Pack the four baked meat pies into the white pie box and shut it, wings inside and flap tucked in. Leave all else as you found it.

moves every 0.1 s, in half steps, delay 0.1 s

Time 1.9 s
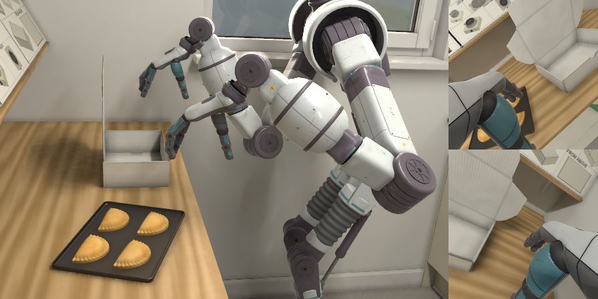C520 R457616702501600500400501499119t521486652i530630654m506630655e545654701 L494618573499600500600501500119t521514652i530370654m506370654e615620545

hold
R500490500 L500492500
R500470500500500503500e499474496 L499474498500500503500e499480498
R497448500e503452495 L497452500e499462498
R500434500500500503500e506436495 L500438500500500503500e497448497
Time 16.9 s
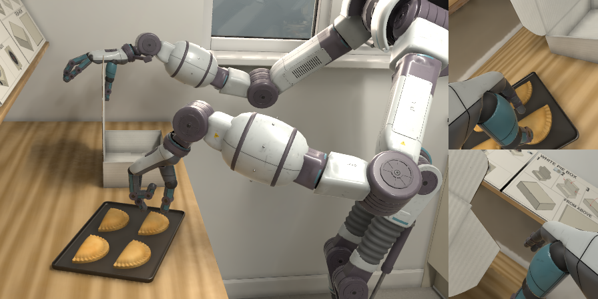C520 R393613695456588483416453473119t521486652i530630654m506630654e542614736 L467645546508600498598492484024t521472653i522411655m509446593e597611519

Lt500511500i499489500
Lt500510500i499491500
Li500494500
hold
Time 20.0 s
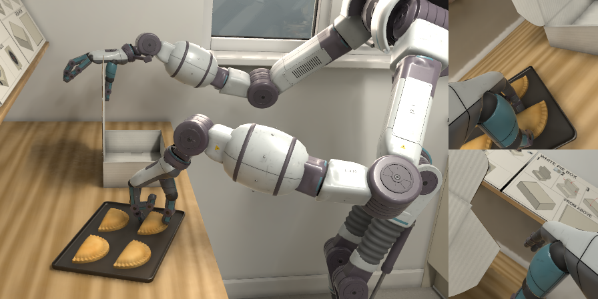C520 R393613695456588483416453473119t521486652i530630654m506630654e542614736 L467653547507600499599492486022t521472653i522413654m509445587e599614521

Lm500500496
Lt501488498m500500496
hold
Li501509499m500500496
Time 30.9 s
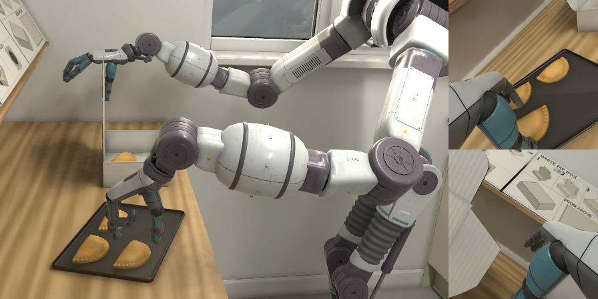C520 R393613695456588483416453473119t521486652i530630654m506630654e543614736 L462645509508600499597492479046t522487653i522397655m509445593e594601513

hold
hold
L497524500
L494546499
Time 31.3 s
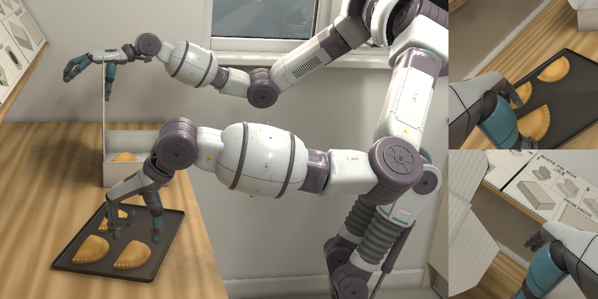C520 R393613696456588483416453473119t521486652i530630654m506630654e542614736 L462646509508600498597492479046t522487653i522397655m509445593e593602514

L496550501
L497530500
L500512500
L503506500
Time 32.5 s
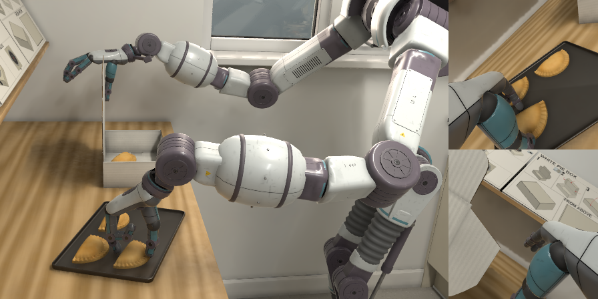C520 R393613696456588483416453473119t521486652i530630654m506630654e543614736 L461653509507600499597493479029t522475653i522408654m509445593e593604515

Lt500499500i500502500
Lt500496499i500505499m500500497
Lt501492498i502510498m500501496
Lt501491498
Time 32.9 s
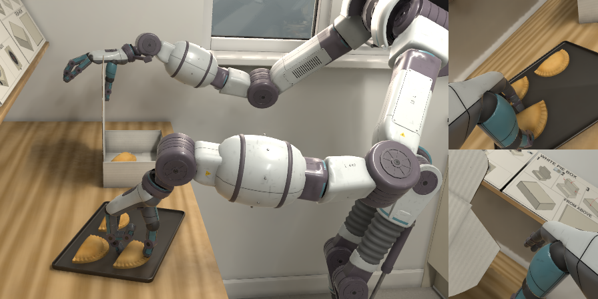C520 R393613696456588483416453473119t521486652i530630654m506630654e543614736 L461653509507600498597493479024t521473653i522411654m509446590e593604515

Lt501489498i502512498m500500496
Lt501489498m500500496
Lt501489498m500500496
Lt501488498m500500496
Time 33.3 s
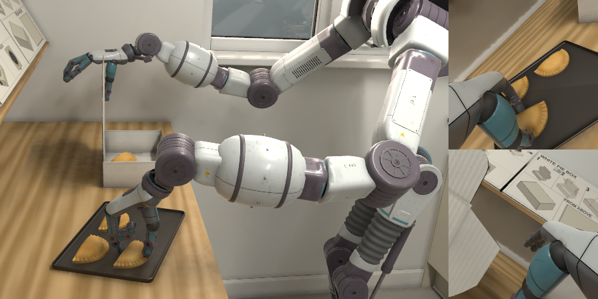C520 R393613696456588483416453473119t521486652i530630654m506630654e542614736 L461653509507600498597492479022t522472653i523414654m509446585e593604515

Li501510499m500500496
hold
L500500500t501491499i501508499m500499497
L500498500t501492499
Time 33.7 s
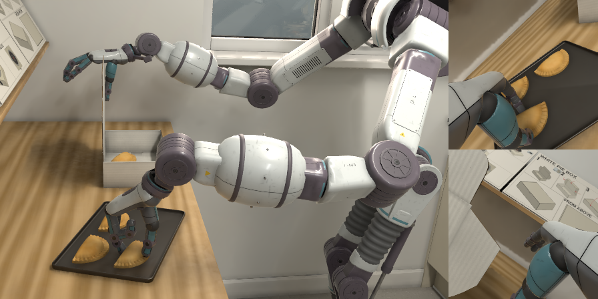C520 R393613696456588483416453473119t521486652i530630654m506630654e542614736 L461653509507600498597492479019t522470653i523415654m509446581e593604515

L500496500i501506499m500499498
L500492500t501491498i501508498
L500488500m500499499
L500486500
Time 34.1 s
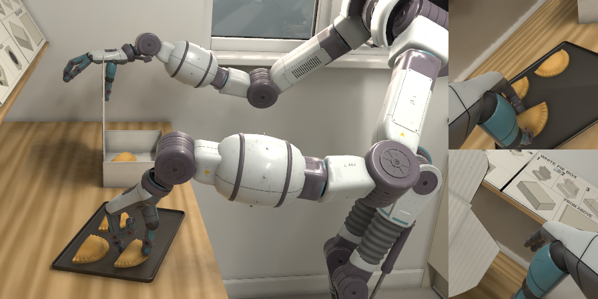C520 R393613695456588483416453473119t521486652i530630654m506630654e542614736 L461651509508600498597492479019t522469653i523416654m509444579e593603515

L500486500
L500484500
L500482500t501492499i500506500
L500480500t501493499
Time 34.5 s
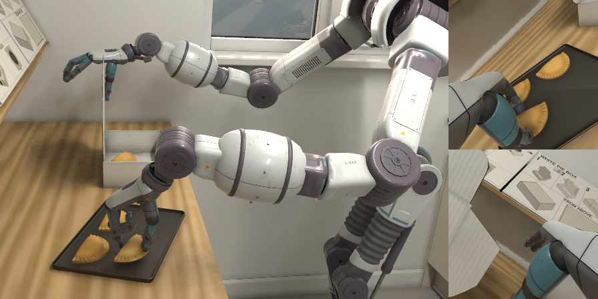C520 R393613695456588483416453473119t521486652i530630654m506630654e542614736 L461648509508600498597492479019t522469653i523416654m509444579e593602514

L500480500i501506499
L500480500i501507498
L500486500
hold
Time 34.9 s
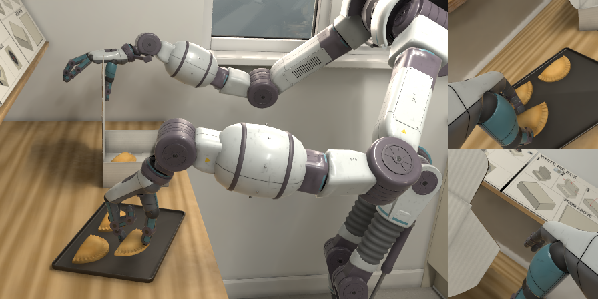C520 R393613695456588483416453473119t521486652i530630654m506630654e542614736 L461644509508600498597492479019t522469653i523416654m509444579e593601514

hold
hold
L498492532500502500500
L495486566500506500500
L492482594500510500500
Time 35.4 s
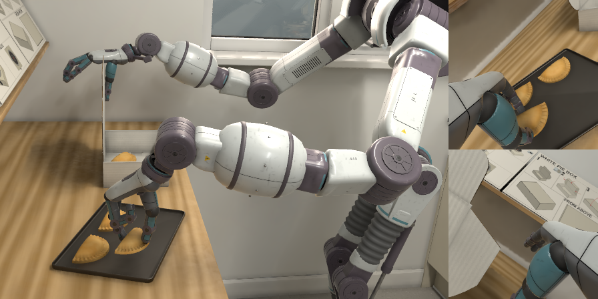C520 R393613695456588483416453473119t521486652i530630654m506630654e542614736 L461644513508600498597492478019t522469653i523416654m509444579e592602514

L489480607503510500500
L488478613503510500500
L490480611503510500500
L491482613501512502500
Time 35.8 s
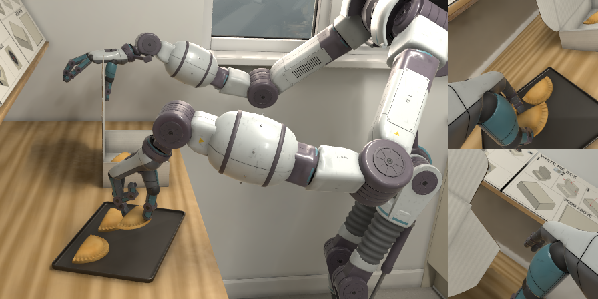C520 R393613696456588483416453473119t521486652i530630654m506630654e542614736 L459639535507600499595493471018t522469653i523416654m509444579e589605519

L491482610501510502500
L491484600503510500500
L492486589503508500500
L492486592501508502500
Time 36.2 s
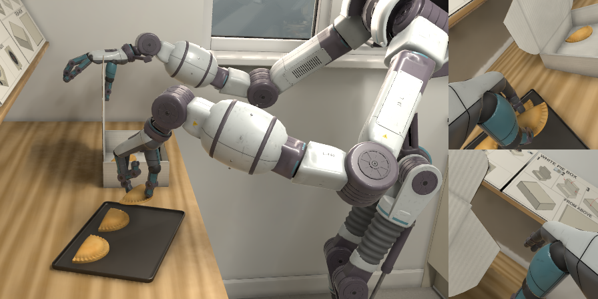C520 R393613696456588483416453473119t521486652i530630654m506630654e542614736 L457636556506600499593494464018t522469653i523416654m509444579e583608524

L491486603501508502500
L491488613503510500500
L490488614501510502500
L491488616501510502500
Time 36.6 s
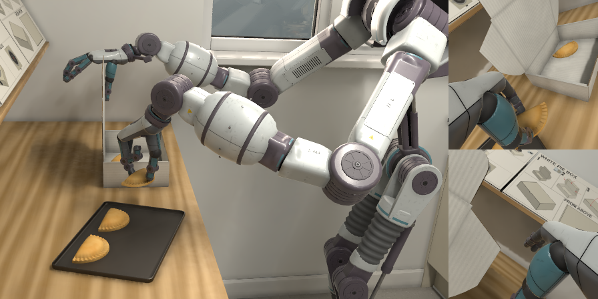C520 R393613695456588483416453473119t521486652i530630654m506630654e542614736 L455634578505600499591495458018t522469653i523416654m509444579e576611532

L491490616501510502500
L491490613500508500500
L491492613500508500500
L491492616501508502500
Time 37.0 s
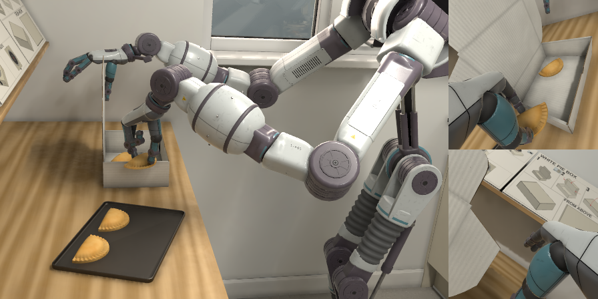C520 R393613695456588483416453473119t521486652i530630654m506630654e542614736 L453632601505600499588495453018t522469653i523416654m509444579e567614543

L491496616501508502500
L490498614500508503500
L490498614498508501500
L490500614498508501500
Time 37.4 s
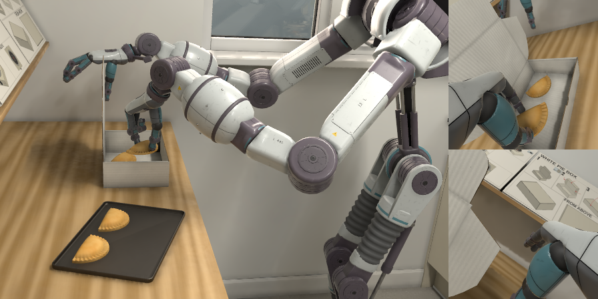C520 R393613695456588483416453473119t521486652i530630654m506630654e542614736 L450631625504600499585496448018t522469653i523416654m509444579e558616556

L490502611501508502500
L492502594501508502500
L494502569
L496498537500502503500
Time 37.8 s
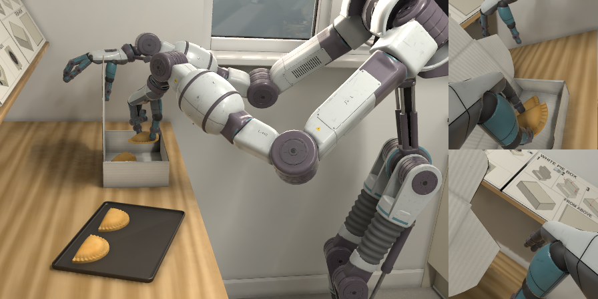C520 R393613696456588483416453473119t521486652i530630654m506630654e542614736 L448632646504600498582496443018t522469653i523416654m509444579e551616569

hold
hold
hold
L501520492503504503500
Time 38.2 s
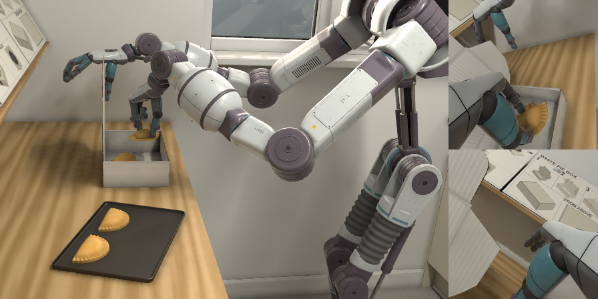C520 R393613695456588483416453473119t521486652i530630654m506630654e542614736 L448631648503600498582497443018t522469653i523416654m509444579e551616569

L503540487505508506500
L504564486
L502570493
L499568498
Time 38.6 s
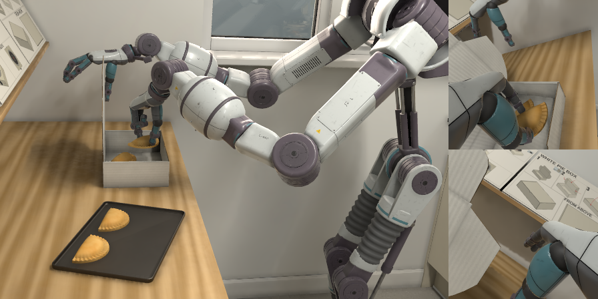C520 R393613695456588483416453473119t521486652i530630654m506630654e543614736 L448641647500600500580500440018t522469653i523416654m509444579e557620567

L501556502
L501540502
L500528500
L500516500
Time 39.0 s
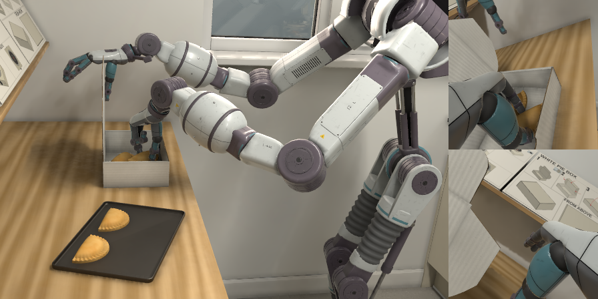C520 R393613696456588483416453473119t521486652i530630654m506630654e542614736 L448651647500600500580500440018t522469653i523416654m509444579e559623568

hold
hold
hold
L500500500500502500500t500496499i500503499
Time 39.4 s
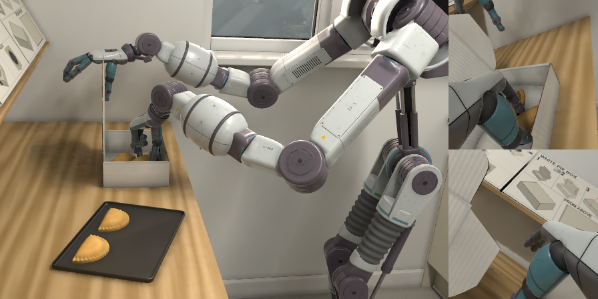C520 R393613695456588483416453473119t521486652i530630654m506630654e542614736 L448653647500600500580500440018t522469653i523416654m509444579e560623568

Lt501500500i500501500
Lt500501500i500499500
Lt500501500
Lt500501500i500499500
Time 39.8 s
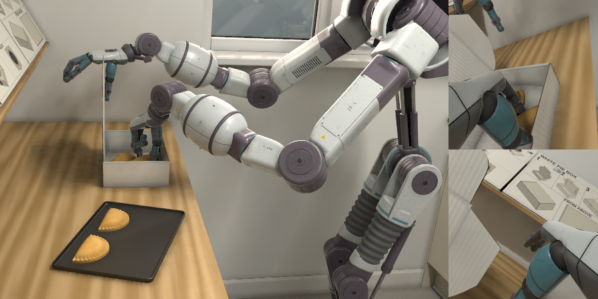C520 R393613695456588483416453473119t521486652i530630654m506630654e543614736 L448653647500600500579500439020t522470653i523415654m509444579e559623568

Lt500502500
Lt500505500i499495500m500500501
Lt500509500i499491500m500501506
Lt499512500i499488500m500500507
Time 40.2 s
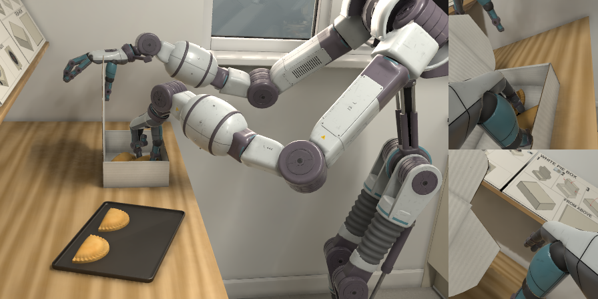C520 R393613695456588483416453473119t521486652i530630654m506630654e543614736 L448653647500600500579500439027t522475653i522410654m509444580e559623568

Lt499512500i499488500m500500507
Lt500509500i500491500m500500507
Lm500501506
Li500497500m500501505
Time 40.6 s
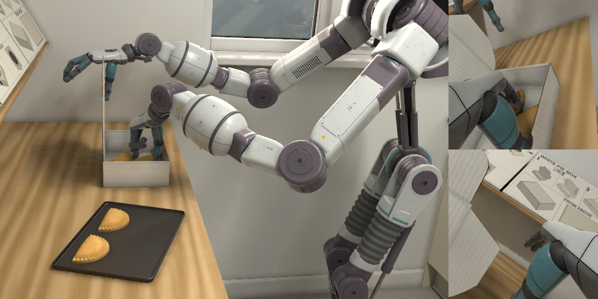C520 R393613695456588483416453473119t521486652i530630654m506630654e542614736 L448653647500600500579500439045t521487653i521398654m509445590e559623568

Li500498500
hold
Li500498500
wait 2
L500482500
L500450500
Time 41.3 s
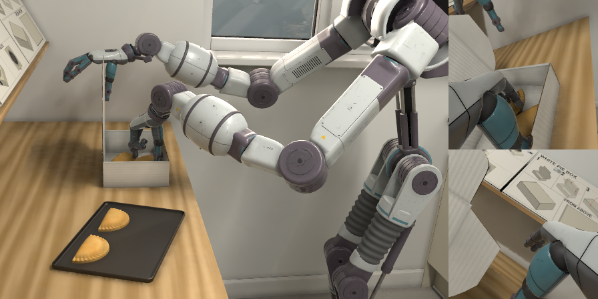C520 R393613695456588483416453473119t521486652i530630654m506630654e543614736 L448653647500600500579500439047t522488653i521396654m509446593e559623568

L497416497i500501500
L499398493500498500500
L501412476499496498500
L502446452499492498500
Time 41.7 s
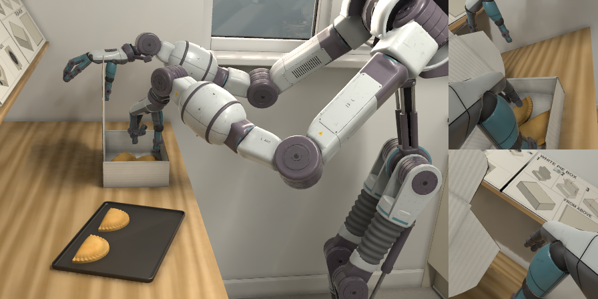C520 R393613696456588483416453473119t521486652i530630654m506630654e542614736 L448635646499600500580501440046t522488653i521396654m509446593e555618566

L503478421497486497500
L504492397497482497500
L505496385499480498500
L507500381499480498500
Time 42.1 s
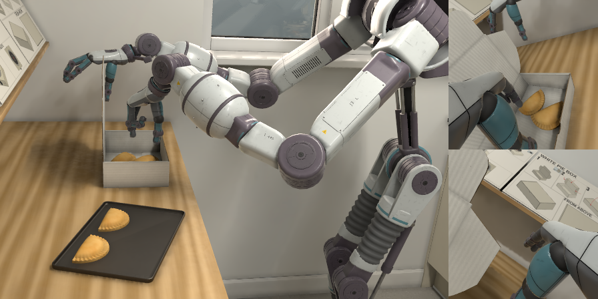C520 R393613695456588483416453473119t521486652i530630654m506630654e542614736 L449630629501600499586499448046t522488653i521397654m509446593e559616555

L506506384497480497500
L503508389497482497500
L502512398497482497500
L502514403497482497500
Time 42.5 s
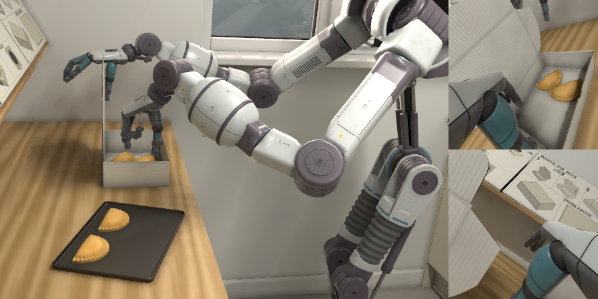C520 R393613695456588483416453473119t521486652i530630654m506630654e543614736 L450631605502600498592497461046t522488653i521397654m509446593e567615544

L499514410499484498500
L499516413499486498500
L496518413499484498500
L493522403497482497500
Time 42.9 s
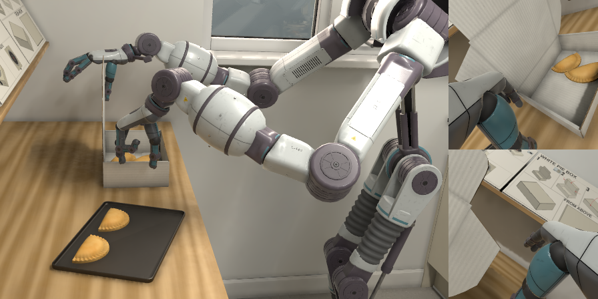C520 R393613695456588483416453473119t521486652i530630654m506630654e543614736 L450634587504600498596496471046t522488653i521397654m509446593e573614537

L490528395499482496500
L484528392500482497500
L482528399500482497500
L481526410499484498500
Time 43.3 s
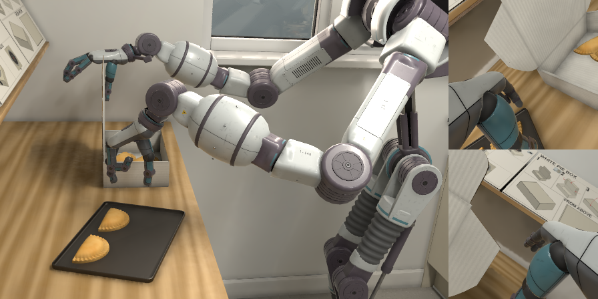C520 R393613695456588483416453473119t521486652i530630654m506630654e543614736 L448640565507600499598493484046t522488653i521397654m509446593e576612532

L480522424499486498500
L481520435500488500500
L486516454500492500500
L492508478498496501500
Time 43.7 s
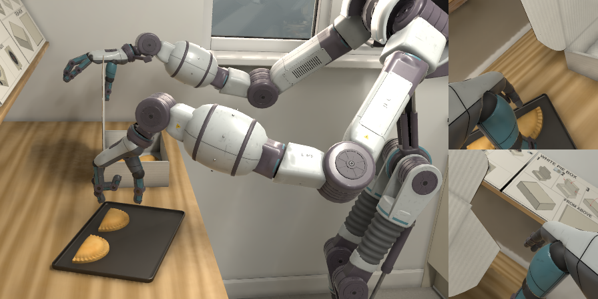C520 R393613696456588483416453473119t521486652i530630654m506630654e542614736 L444644550508600500599492493046t522488653i521397654m509446593e576610531

hold
hold
L500500500
L500512500
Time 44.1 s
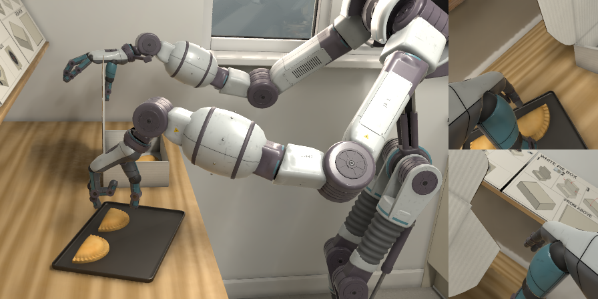C520 R393613696456588483416453473119t521486652i530630654m506630654e542614736 L444645549508600500600492494046t522488653i521397654m509446593e576610531

L502534499
L503544500
L502536499
L500520500
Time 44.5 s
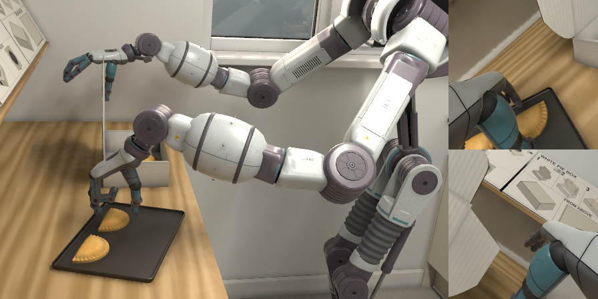C520 R393613695456588483416453473119t521486652i530630654m506630654e542614736 L444651548508600500600492494046t522488653i521397654m509446593e577612532

hold
hold
hold
hold
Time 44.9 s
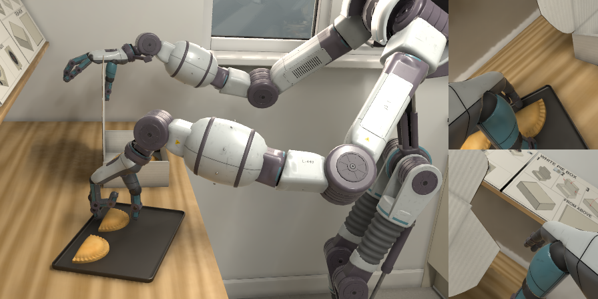C520 R393613695456588483416453473119t521486652i530630654m506630654e543614736 L444653548507600500600493494046t522488653i521397654m509446593e577613532

Lt500496500i500504500
L500504500t500493500i500507500
Lt500490500i501511500
Lt499489500i501512500
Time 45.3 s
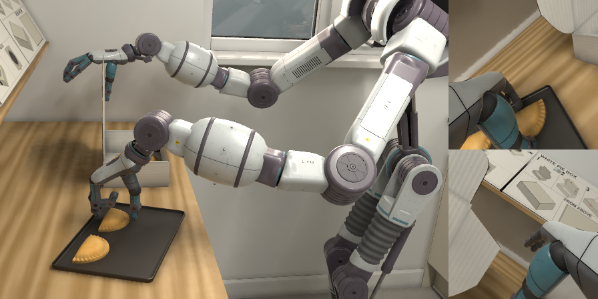C520 R393613696456588483416453473119t521486652i530630654m506630654e543614736 L444653549507600500600493494037t522481653i521402654m509446593e577613532

L502504499t499490500i501512500
Lt499500500i500502500
Lt501498500i501504500m500500499
Lt501493499i501508499m500500496
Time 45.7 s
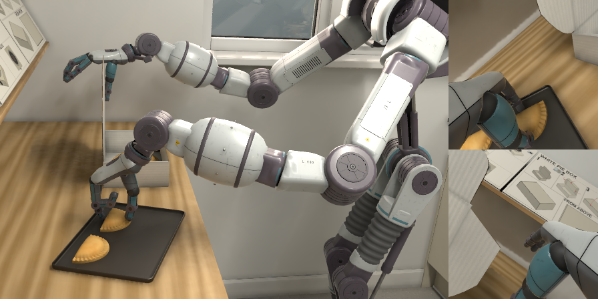C520 R393613696456588483416453473119t521486652i530630654m506630654e543614736 L444653548507600500600493494027t521475653i522410654m509446592e577613532

Lt501487498i501513498
Li501511498m500500496
Lt501487498i502512498m500500496
Lm500500496
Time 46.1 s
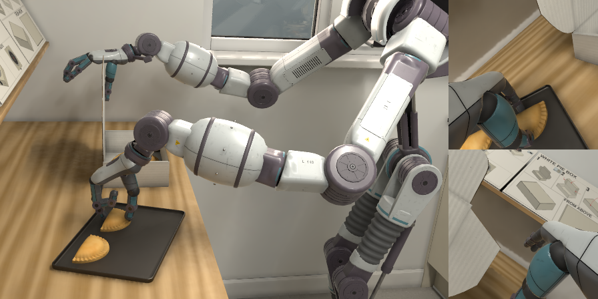C520 R393613696456588483416453473119t521486652i530630654m506630654e543614736 L444653548508600500600492494023t521473653i522413654m509445587e577613532

Lt501487497i501512498m500500496
Li501511498m500500496
hold
Lm500500496
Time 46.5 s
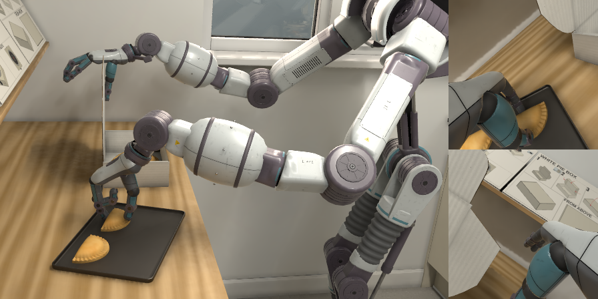C520 R393613696456588483416453473119t521486652i530630654m506630654e542614736 L444653548508600500600492494020t521471653i523415654m509445582e577613532

hold
hold
Lt501489498i501511498m500499499
hold
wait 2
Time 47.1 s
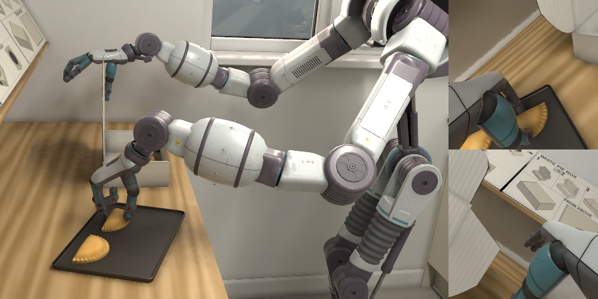C520 R393613696456588483416453473119t521486652i530630654m506630654e542614736 L444653548508600500600492494018t521469653i523417654m509444579e577613532

L500500500t501491499i501507499
L500498500t501492499
L500494500i501506499
L500490500
L500488500t501493499
L500488500
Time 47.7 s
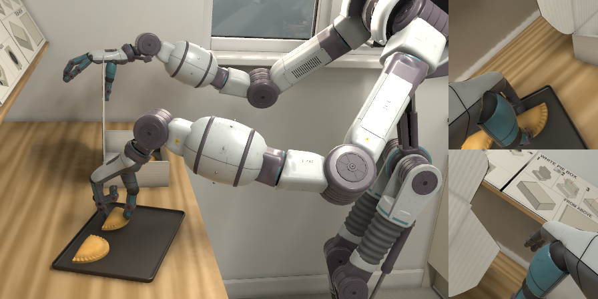C520 R393613695456588483416453473119t521486652i530630654m506630654e542614736 L444651548508600500600492494018t521469653i523417655m509444579e577612532

L500486500i500505499
L500484500t501494499
L500482500
L500482500
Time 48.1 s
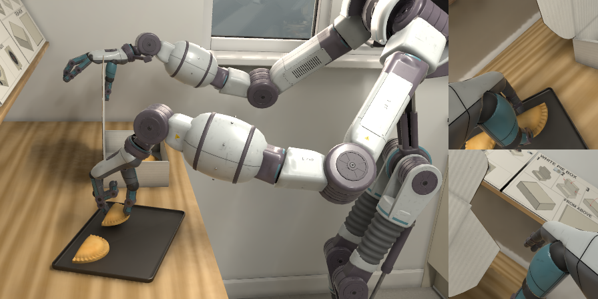C520 R393613695456588483416453473119t521486652i530630654m506630654e542614736 L444648548508600500600492494019t521469653i523417655m509444579e577611531

L500478500
L500478500
hold
hold
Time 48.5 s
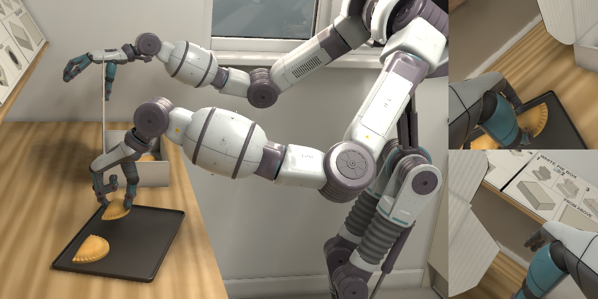C520 R393613695456588483416453473119t521486652i530630654m506630654e542614736 L444644548508600500600492494019t521470653i523417655m509444579e576610531

hold
hold
L504488527500504500500
L510476554499508498500
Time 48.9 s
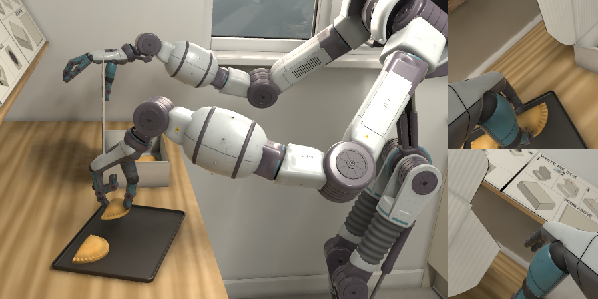C520 R393613695456588483416453473119t521486652i530630654m506630654e542614736 L444644550508600500599492494019t521470653i523417655m509444579e576610531

L514468581499512498500
L516464590499514498500
L515468591499514498500
L516470583499514498500
